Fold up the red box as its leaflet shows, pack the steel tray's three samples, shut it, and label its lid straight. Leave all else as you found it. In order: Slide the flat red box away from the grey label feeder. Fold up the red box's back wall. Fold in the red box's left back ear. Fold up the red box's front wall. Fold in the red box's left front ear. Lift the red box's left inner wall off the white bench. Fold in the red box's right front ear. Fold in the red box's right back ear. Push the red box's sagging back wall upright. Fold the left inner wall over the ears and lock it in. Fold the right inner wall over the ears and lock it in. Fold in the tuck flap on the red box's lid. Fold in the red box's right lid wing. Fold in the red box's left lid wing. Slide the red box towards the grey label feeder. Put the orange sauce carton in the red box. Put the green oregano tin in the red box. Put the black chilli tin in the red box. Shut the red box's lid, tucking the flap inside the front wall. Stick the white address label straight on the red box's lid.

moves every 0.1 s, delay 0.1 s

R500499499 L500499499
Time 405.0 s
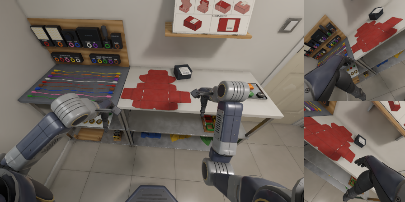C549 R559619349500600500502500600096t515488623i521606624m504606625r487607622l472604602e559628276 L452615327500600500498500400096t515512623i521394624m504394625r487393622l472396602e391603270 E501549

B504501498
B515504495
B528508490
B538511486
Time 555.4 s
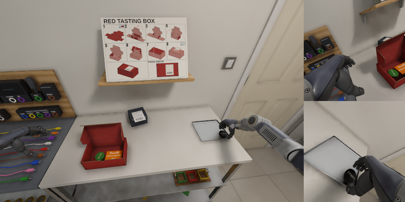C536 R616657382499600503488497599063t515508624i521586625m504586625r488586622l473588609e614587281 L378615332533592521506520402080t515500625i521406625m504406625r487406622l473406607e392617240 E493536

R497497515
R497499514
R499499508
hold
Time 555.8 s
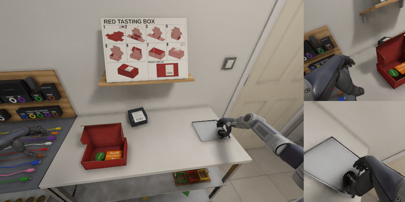C536 R615657389499600503487497599064t515508624i521586625m504587625r488587622l473589609e610587287 L378615332533592521506520402080t515500625i521406625m504406625r487406622l473406607e392617240 E493536

hold
hold
R496504496
R493508493
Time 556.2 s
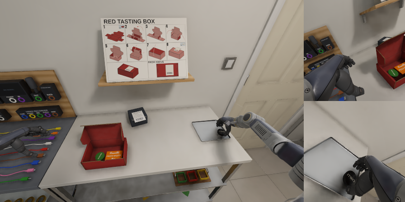C536 R615657389499600503488496599064t515508624i521586625m504587625r488587622l473589609e610588287 L378615332533592521506520402080t515500625i521406625m504406625r487406622l473406607e392617240 E493536

R495506494
hold
hold
Rt500505500i500495500m500496500r500496500l500497500
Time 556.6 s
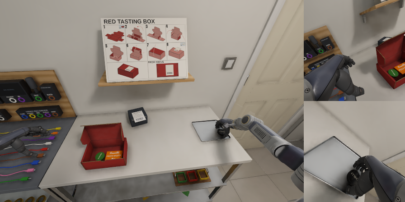C536 R614660387499600503488497599063t515508624i521586625m504586625r488586622l473589609e611588285 L378615332533592521506520402080t515500625i521406625m504406625r487406622l473406607e392617240 E493536

Rt500513500i500487500m500488500r500488500l500489500
Rm500488500r500488500l500489500
Rt500501500i500499500m500499500r500494500l500494500
R500500499t500504500i500499500m500501500r500497500l500497500
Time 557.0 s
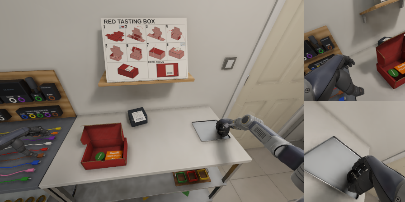C536 R614660387499600503488497599047t515516624i521577625m504579626r488575622l473578610e611588285 L378615332533592521506520402080t515500625i521406625m504406625r487406622l473406607e392617240 E493536

Rt500509499i500497500m500499499
R500497499t501514498i500493499m500496499r500498500l500497500
R501480499m500496499r500498500
R499463499t501512498i499492499m500494499r500497500l500497500e510478495
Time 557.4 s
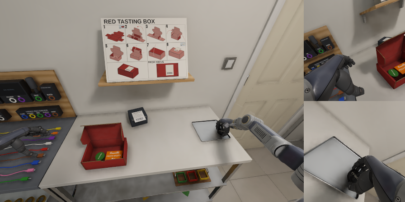C536 R614656387500600503487497599043t515519624i522576625m504579625r488573622l473575610e612587285 L378615332533592521506520402080t515500625i521406625m504406625r487406622l473406607e392617240 E493536

R484464493r500497500e513474491
R466474486e513474486
R456483481m501494499
R451487480
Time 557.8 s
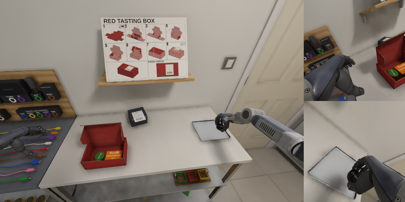C536 R599643381500600504488496599042t516519624i521575625m504578625r488571622l473573610e618575280 L378614332533592521506520402080t515500625i521406625m504406625r487406622l473406607e392617240 E493536

R449488480
R449488480e501479501
R450490480e499483504
R449492480e497488507
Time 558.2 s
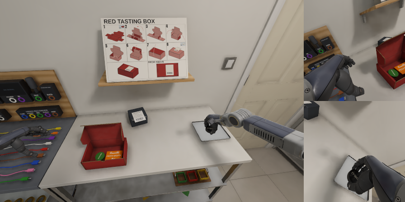C536 R576639372500600504487496599042t516519624i521575625m504578625r488571622l473573610e619567279 L378615332533592521506520402080t515500625i521406625m504406625r487406622l473406607e392617240 E493536

R449494479
R449495480
R449497480t499512498i500493499e491507517 Le500499502
R449499480e488507521
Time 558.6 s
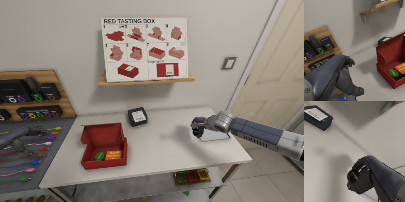C536 R554637364500600504487496599042t515519624i521575625m504578625r488571622l473573610e616567284 L378615332533592521506520402080t515500625i521406625m504406625r487406622l473406607e392617240 E493536

R449499480e485509524
R449500479e481511527
R449500479499500500500e477510530
R449499480e472511532
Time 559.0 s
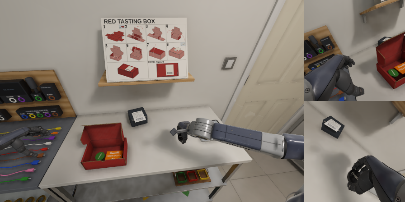C536 R534637356500600503488497599042t515519624i521575625m504578625r488571622l473573610e608571296 L378615332533592521506520402080t515500625i521406625m504406625r487406622l473406607e392617240 E493536

R449499480e468511532
R450500479e464512531
R450500479e458509531
R450500480e454509529
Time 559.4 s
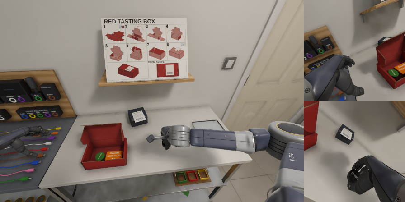C536 R508637346500600503488497599042t515519624i521575625m504578625r488571622l473573610e592576310 L378615332533592521506520402080t515500625i521406625m504406625r487406622l473406607e392617240 E493536

R449499480e451509526
R449499479e448508522
R450500479e446506518
R450500479e445507513
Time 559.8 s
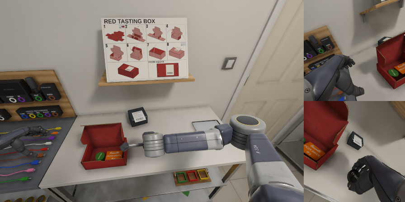C536 R485637337500600503488497599042t515519624i521575625m504578625r488571622l473573610e570579319 L378615332533592521506520402080t515500625i521406625m504406625r487406622l473406607e393617240 E493536

R450499481e444506508
R449499484e444503504
R448500488499501501500e445501500
R447500492e446501495
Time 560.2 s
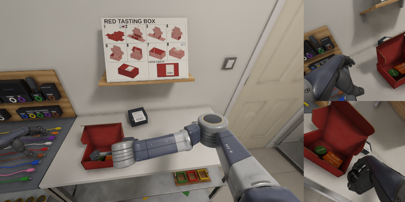C536 R465637331500600502489498599042t515519624i521575625m504578625r488571622l473573610e545580321 L378615332534592521506520402080t515500625i521406625m504406625r487406622l473406607e393617240 E493536

R447500494e447500491
R447501495e448499487
R449501504e451498484
R453502515e456499482
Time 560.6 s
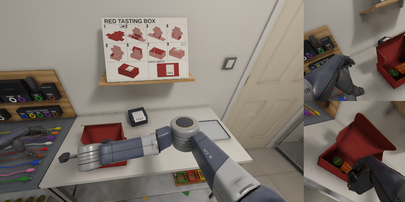C536 R438638331500600501489499599042t515519624i521575625m504578625r488571622l473573610e522580316 L378615332533592521506520402080t515500625i521406625m504406625r487406622l473406607e393617240 E493536

R460504527e463498482
R466504534
R480502524
R495500509
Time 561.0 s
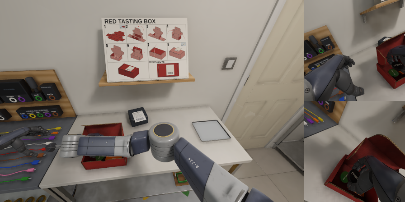C536 R426640342500600501489499599042t515519624i521575625m504578625r488571622l473573610e508579308 L379615332534592521506520402080t515500625i521406625m504406625r487406622l473406607e393617240 E493536

hold
hold
hold
hold
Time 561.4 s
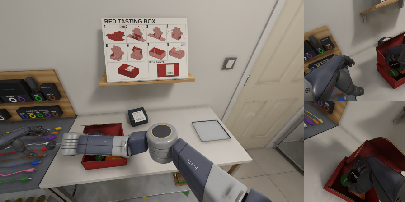C536 R426640342499600502489498599042t515519624i521575625m504578625r488571622l473573610e508580308 L378615332533592521506520402080t515500625i521406625m504406625r487406622l473406607e393617240 E493536

Rt501512498r500498499
R502499499
hold
hold
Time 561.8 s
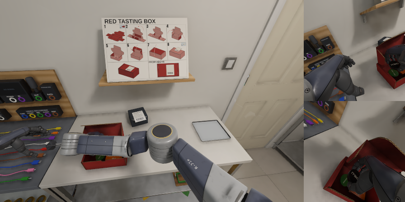C536 R426640342499600502489498599042t516519624i521575625m504578625r487570621l473573610e509580308 L378615332534592521506520402080t515500625i521406625m504406625r487406622l473406607e393617240 E493536

hold
R501521501
R501541503
R502539501
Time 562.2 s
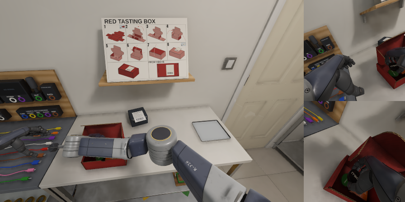C536 R426652343500600501489499599042t516519624i521575625m504578625r487570621l473573610e507584306 L378615332534592521506520402080t515500625i521406625m504406625r487406622l473406607e393617240 E493536

R502524500
R501511499
hold
R502500498500501500500t500512498r500500501
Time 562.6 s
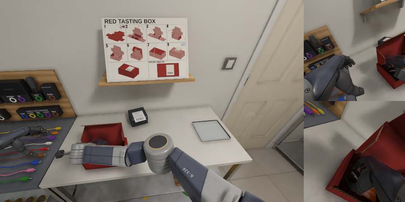C535 R426656343499600502489498599042t516519624i521575625m504578625r487570621l473573610e506587305 L378615332533592521506520402080t515500625i521406625m504406625r487406622l473406607e393617240 E493536

hold
hold
Rm500495499 Li500501500m500501500l500501501
Rt500505500i500497500m500498500 Lt500491500i500509500m500509500r500508500l500509502
Rt500499500i500501500m500501500 Lt500489500i500512500m500512500r500511500l500511502
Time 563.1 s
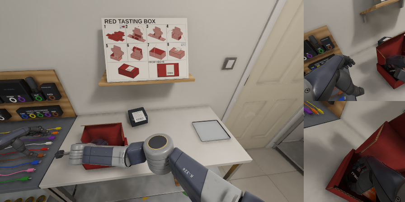C536 R426656343499600502489498599043t516519624i521575625m504578625r487571622l473573610e506587304 L378615332534592521506520402076t515499625i521408625m504408625r487407622l473409608e393617240 E493536

Rt500498500i500502500m500502500r500502500l500502500 Lt500489500i500512500m500512500r500511500l500512501
Rt500498500i500503500m500503500r500504500l500504500 Lt500490500i500512500m500512500r500512500l500510500
Rt500497500i500504500m500504500r500505500l500505500 Lt500490500i500506500m500507500r500511500l500504500
Rt500494500i500506500m500504500r500510500l500507500 Lt500491500i500505500m500505500r500505500l499504500
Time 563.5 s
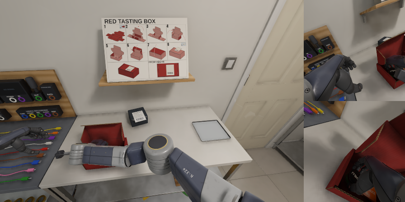C536 R426656343500600502489498599048t515516625i522578626m504581625r487574622l473577610e506588304 L378615332534592521506520402047t515485625i521423625m504423625r487423622l473422609e393617240 E493536

Rt500495500m500501500r500509500l500507500 Lt500497500i500504500m500504500r500504500
Rl500506500 Lt500501500i500501500m500501500l500502500
Lt500495499i500504500m500503500
Lt500499500i500501500m500501500
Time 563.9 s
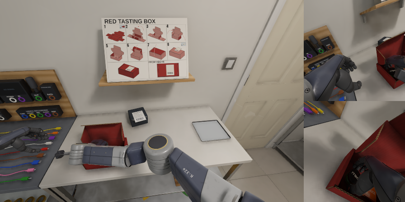C536 R426656343500600502489498599056t515511625i522582626m504582625r487583622l473584610e506588304 L378615332534592521506520402041t515481625i521426625m504426625r487426622l473424609e393617240 E493536

Lt500494499i500504499m500502499
R501498499 Lt500501500i500499500m500499500
R501489500i499500500 L505495502500500501500i500499500m500499500
R500475501e499486505 L510489507499500502500m500499500
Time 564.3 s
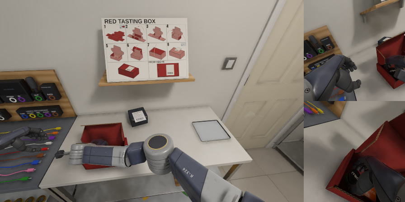C536 R426655343500600502489498599056t515511625i521582626m504582625r487583622l473585610e507587305 L379614332533592521506520402037t515479624i521427625m504427625r487426622l473424609e393617241 E493536

R505465496e505482511 L513486510499500503500
R514461485m500501500e517483517 L514485511499500504500
R527469473500499500500e527488521 L515485511499500503500
R539482464 L514485510499500503500
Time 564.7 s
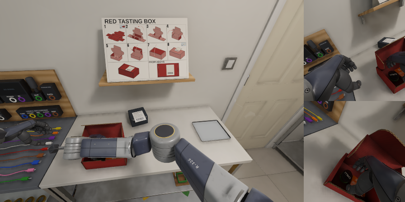C536 R432640337499600502489498599056t515511625i521583626m504582625r487583622l473585610e514579312 L384608337529594519505519402038t515480624i521427625m504426625r487426622l473424609e390613245 E493536

R548492471500494502500 L514485510499501503500
R554497489501486504500 L514485510499501503500
R558499501501482506500e580503517 L514485510499500503500
R559499504500481506500e586500508 L515485511499500503500
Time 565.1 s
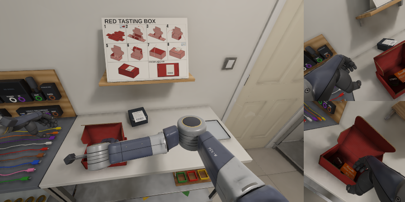C536 R457637331491600503469494595057t515511625i521583626m504583625r487583622l473585610e543581321 L390601343524596517503517401038t515480624i521427625m504426625r487427622l473424609e387608250 E493536

R558498503501480506500e587500496 L514485510499500503500
R556498502501480507500e587497485 L513486509499500503500
R541498501500486505500e563494484 L510489506
R519499500500494502500 L505495502500500501500
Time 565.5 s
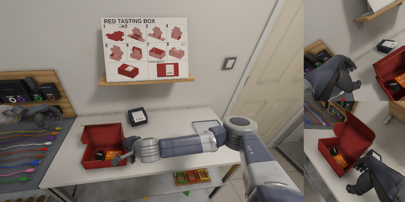C536 R476636333482598501447489584057t515511625i521583626m504583625r487583622l473585610e576580317 L394596347521597516502515401038t515480624i521427625m504426625r487426622l473424609e385604255 E493536

L500499500
hold
hold
hold
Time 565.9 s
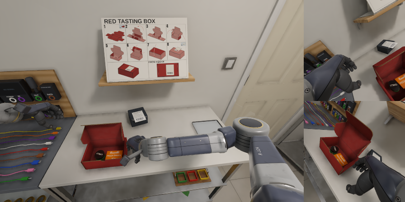C536 R477637333483598501447490584057t515511625i521583626m504583625r487583622l473585610e579580316 L395597347521597516502515401038t515480624i521427625m504426625r487426622l473424609e386603256 E493536

hold
L502498498
hold
hold
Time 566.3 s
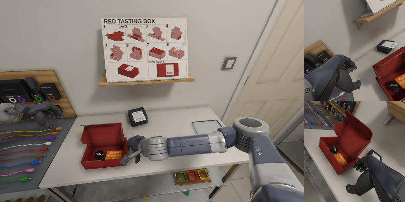C536 R477637333483598501447490584057t515511625i521583626m504583625r487583622l473585610e578580316 L395596347521597516502515401038t515480624i521427625m504426625r487426622l473424609e385603256 E493536

hold
hold
R503501504501488502500t500495500i500505500m500505500r500505500l500506499 L517498503499499502500
R505502508502475504500t500487500i500514500m500514500r500514500l500510498e523481493 L532497507499498503500
R508502510503473504500t500485501i500519500m500519500r500518499l500514495e519468496 L536496509499498503500
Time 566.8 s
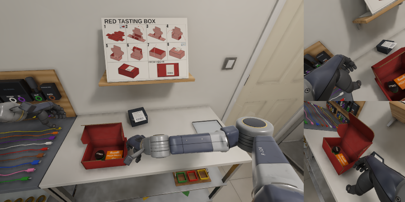C536 R478638335480598499429486569073t515503625i521592626m504591626r487592622l473593608e583576315 L403596349518597515504514401038t515480624i521427625m504426625r487427622l473424609e386603258 E493536

R507501509503474504500t500486500r500515499l499511495e505453502 L534496508498499503500e501492515
R504501506502478504500t500492499e487439507 L527497506498499502500e500492513
R501500507503486504500t500496499e465426508 L518498504499499501500
R502498508503490503500e448426504 L514499502500499501500
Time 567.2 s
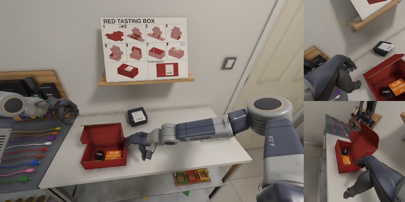C536 R478638338476597496414480547095t515492624i521602625m504602625r487603621l473598605e577551317 L412595351515598513505512401038t515480624i521427625m504426625r487427622l473424609e386600264 E493536

R502497504501489502500e451448500 L514498502500499502500
R503499502500488502500e466474499 L515498502
R504501505501483503500e477492502 L523498505499499502500
R505501508503476504500e487507505 L532498507498498503500
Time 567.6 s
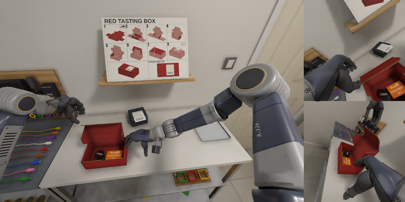C536 R480638341473596493406475523096t515491624i521602625m504602625r487603621l473599605e562537317 L422595354511599512507511401038t515480624i521427625m504426625r487426622l473424609e388598268 E493536

R506502509503472504500e494519508 L537498509498498504500
R507503510502472504500e497526509 L538499508498498504500
R498506511502480503500e495531510 L537498507497498505500
R484513512e490535510 L537499506497498505500
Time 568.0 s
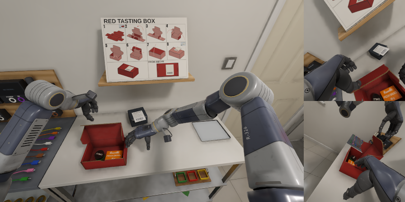C536 R480640345472595487405471491096t515491624i521602625m504602625r487603621l473599605e560546320 L435594357505600508509508401038t515480624i521427625m504426625r487427622l473424609e392592280 E493536

R484518509500498500500e492533507 L534502507497498504500
R495522502500500500500e501530504 L529506508497498504500
R503523499e507528502 L518512509
R505523499e505525501 L505519509499500501500
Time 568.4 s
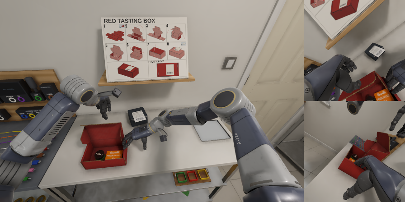C536 R476648348470594486406468489096t515491624i521606624m504607623r487606620l473599605e560559323 L447598362499600504511504401038t515480624i521427625m504426625r487427622l473424609e399588289 E493536

R505523498r500498501e501520501 L498517507499500500500
Ri500494502m499492503r500495502e497512501
Ri500492503m499489504r500492502
Ri500490503m499487504r500491503
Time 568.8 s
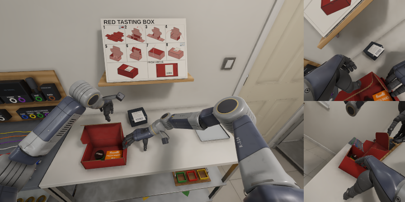C535 R477649349466593486407464489096t515491624i522609623m505611623r488609620l473599605e563564323 L447602364499600504511504401038t515480624i521427625m504426625r487427622l473424609e399590289 E493536

Ri499489504m499485504r500489503
Ri499487504m499484504r499489503
Ri499487504m499483504r499488503 L499500501
Ri499486504m499482504r499488503 L497501502
R503518498i499486504m499481504r499488503
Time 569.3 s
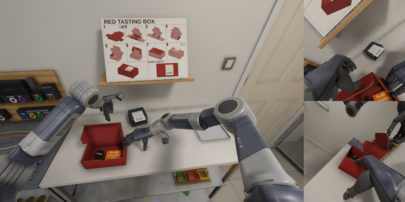C535 R476648349465593486408463490096t515491624i522606624m505608624r488606621l473599605e563565323 L446602364499600504511504401038t515480624i521427625m504426625r487427622l473424609e399590289 E493536

Ri499485504m498481504r500488503
Rm498481504r500488503
Ri499486503m498481503r500488502
Ri499486503m499481503
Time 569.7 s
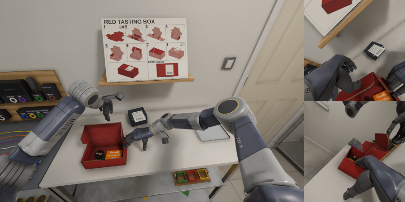C535 R476648350464592486408463489096t515491624i521603625m504605625r488603622l472599605e563565323 L446602364499600504511504401038t515480624i521427625m504426625r487427622l473424609e399591289 E493536

Rm499481503 L501505493
Rm499481503r499490502 L502512483
L503514477
Ri499487503 L503515475
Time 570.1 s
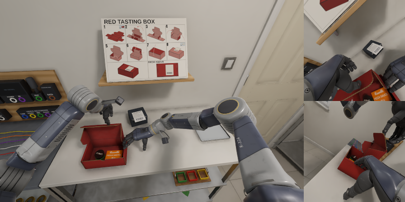C535 R476648349464592486408463489096t515491624i521602625m504604625r487602622l472599605e563565323 L447606356499600504511504401037t515479624i521427625m504426625r487427622l473424609e398595286 E493536

Rm499481502 L503518476500501500500t499501500
Rr500491501 L502521479501501500500
L501525484504500500500e496520477
Rm499481502r500492501 L501528488506500501500t500502501e497522474
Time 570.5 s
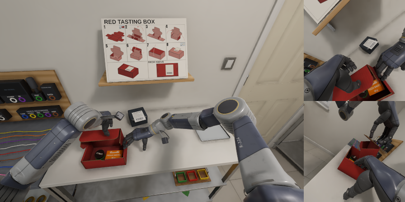C535 R476648350464592486408463489096t515491624i521602625m504603625r487602622l472600605e563565323 L448614348500600507511507401037t515479624i521427625m504426625r487427622l473424609e396604277 E493536

Rm499481502 L501529488508500501500e499526468
L501529487512500501500e501530459
Rr500493502 L502520491510500501500e503523468
Rm499480502 L501508497
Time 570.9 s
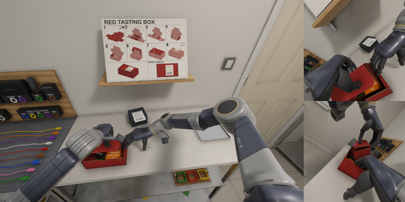C535 R476648350464592486408463489096t515491624i521602625m504603625r487601622l472600605e563565324 L449625343498598522510522403039t515481625i521427625m504426625r487427622l473424609e397615263 E493536

hold
hold
Rr501494501 Lt500499500
L499504502502500501500
